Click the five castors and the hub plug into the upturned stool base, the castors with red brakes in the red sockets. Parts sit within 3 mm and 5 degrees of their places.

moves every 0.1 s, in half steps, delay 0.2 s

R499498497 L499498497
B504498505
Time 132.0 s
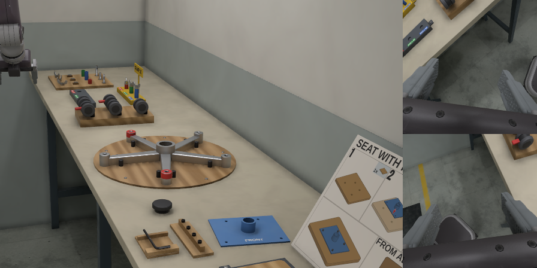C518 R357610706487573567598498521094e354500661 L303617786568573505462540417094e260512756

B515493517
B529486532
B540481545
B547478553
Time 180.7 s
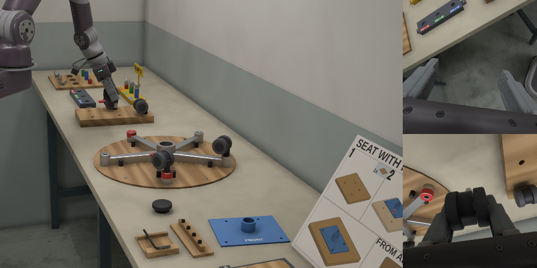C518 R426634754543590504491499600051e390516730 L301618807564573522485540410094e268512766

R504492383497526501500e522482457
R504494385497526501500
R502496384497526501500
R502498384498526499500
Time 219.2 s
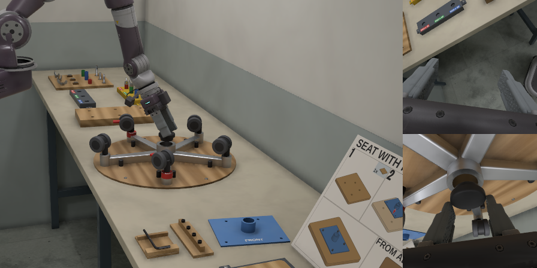C518 R477644695548587486528501596050e424530697 L301618807564573522485540410094e268512766

hold
R499498497
R500498496
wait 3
R496500498
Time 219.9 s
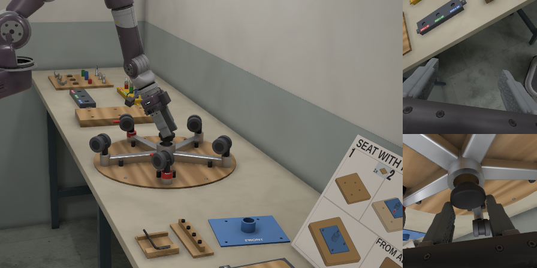C518 R477644695548586486528501596050e424530696 L301618807564573522485540410094e268512766

R496506498
R496508498
R496508498
R498510499
R499510497
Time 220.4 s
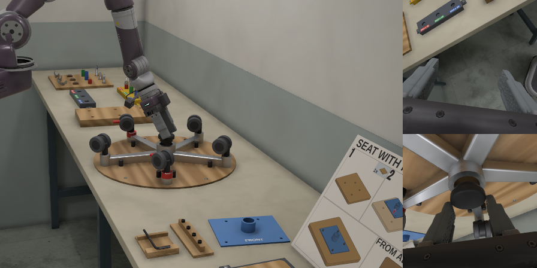C518 R476646695548586485528501596050e425531696 L301618807564573522485540410094e268512766

R497510497
R498510499
R498508499
R498508499
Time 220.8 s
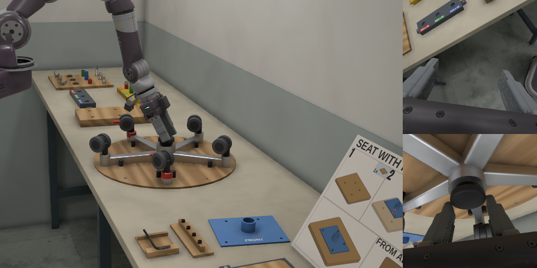C518 R476649695548586486528500596050e425534697 L301618807564573522485540410094e268512766

R498510499
R498510499
R497512497500498500500
R497518497
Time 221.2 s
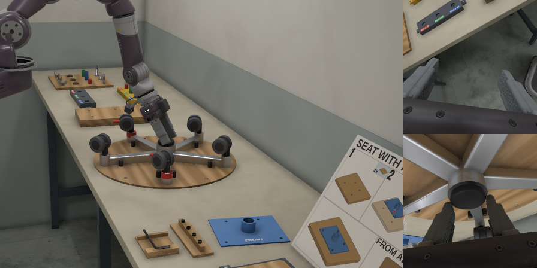C518 R476650695549586485528500596050e426535697 L301618807564573522485540410094e268512766

R497522497
R499526497
R499530497
R499536497
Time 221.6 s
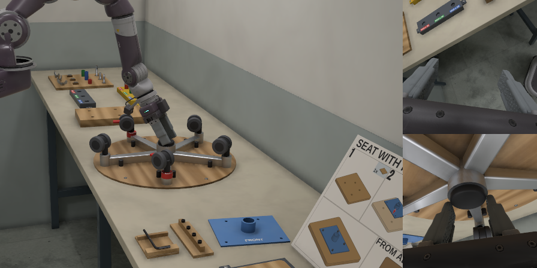C518 R476650695550586486527500596050e426536697 L301618807564573522485540410094e268512767

R499540497
R506504500500500500500
hold
hold
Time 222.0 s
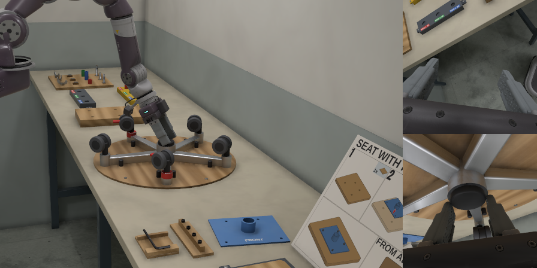C518 R476651695551585486527500596050e426537697 L301618807564573522485540410094e268512767

R506504500500500500500
hold
L503500499
R506502500
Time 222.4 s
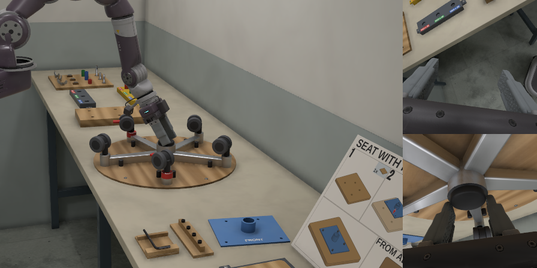C518 R476651695550585486527500596050e426536697 L301618807564573522485540410094e268512766

R506498500
R506494500
hold
hold
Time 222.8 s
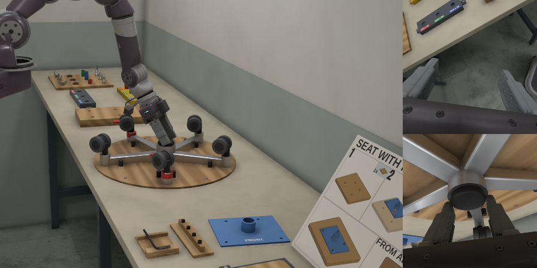C518 R476651695550586486527500596050e425536697 L301618807564573522485540410094e268512767

hold
R506496500499500497528
hold
R504498500
hold
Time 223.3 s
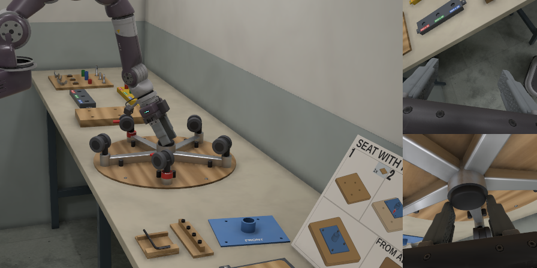C518 R477650695550585486527500596071e426536697 L301618807564573522485540410094e268512767

hold
hold
hold
hold
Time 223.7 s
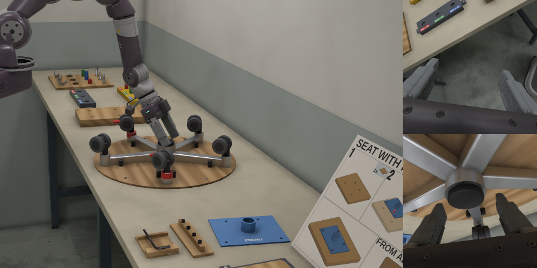C518 R477650695550585486527500596078e426536697 L301618807564573522485540410094e268512766

hold
R494482500
R489462500
R484440502
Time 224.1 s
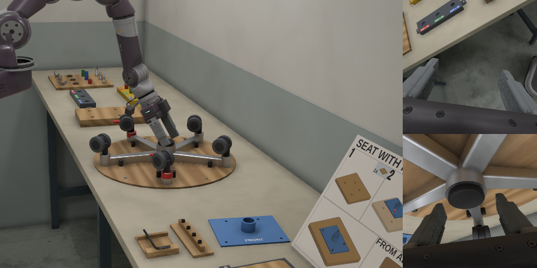C518 R477649695550585486527500596078e425535697 L301618807564574522485540410094e268512766

R479426504
R476418505
R476416505
R476424505
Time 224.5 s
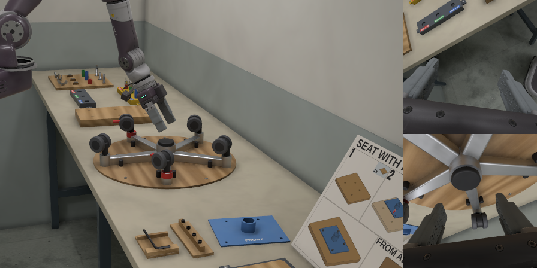C518 R472632697551585486527500596078e418521696 L301618807564573522485540410094e268512766

R479438504
R484452502
R488466502
R492482499
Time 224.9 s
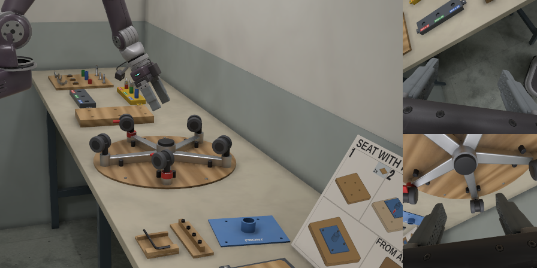C518 R469620698551585486527500596078e411509695 L301618807564573522485540410094e268512767

hold
hold
hold
hold
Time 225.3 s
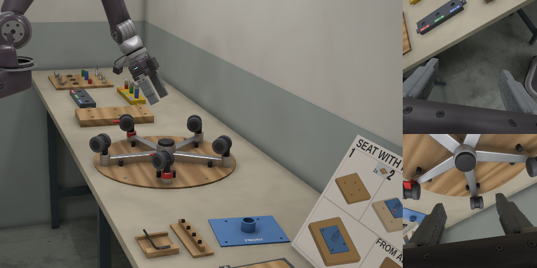C518 R468618698550585486527500596078e409507695 L301618807564573522485540410094e268512767

hold
hold
hold
hold
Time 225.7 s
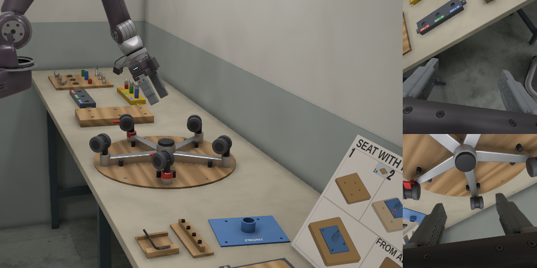C518 R468618698550585485527500596078e409507695 L301618807564573522485540410094e268512767

hold
hold
hold
hold
